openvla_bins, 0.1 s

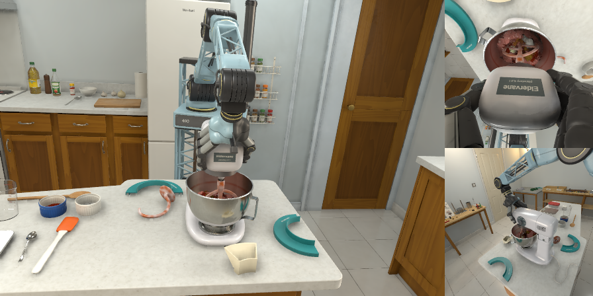R 4 29 1002, -11 66 74, -99 -2 -13, 106, tips 0 -64 176, 30 61 178, 0 65 178, -30 67 178. Camera 675, 6 -93 -35

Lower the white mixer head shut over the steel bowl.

128 129 128 129 128 129 153 128 128 128 128 128 128 128 128 128 128 128 128
